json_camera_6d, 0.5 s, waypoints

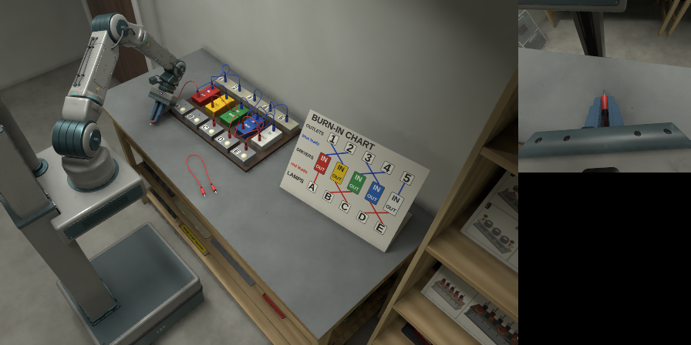R -427 -222 1713, -40 91 15, -83 -42 37, 11. Base. Camera 1164, -1 -66 -75
{"arm": {"position": [-0.427, -0.222, 1.713], "rotation": [-0.399, -0.023, -0.917, -0.827, -0.422, 0.370], "gripper": 0.011}, "base": [0.000, 0.000, 0.000]}

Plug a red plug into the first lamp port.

{"arm": {"position": [-0.410, -0.279, 1.657], "rotation": [-0.316, 0.474, -0.822, -0.944, -0.241, 0.225], "gripper": 0.000}, "base": [0.000, 0.000, 0.000]}
